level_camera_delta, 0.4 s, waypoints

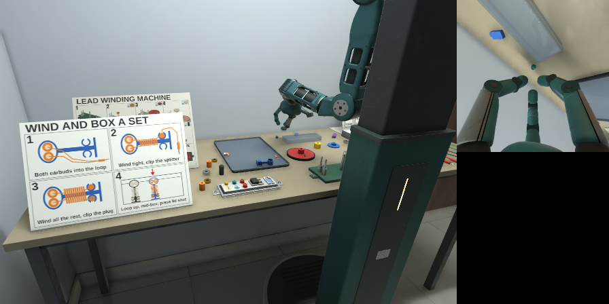R 266 383 1217, -18 87 45, -84 11 -53, 21, tips 0 -19 153, 16 9 153, -16 9 152. Base. Camera 468, 0 40 92, 100 -1 0

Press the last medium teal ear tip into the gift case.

R496507509492501498501t500501500i500500500m500500500 B500500500
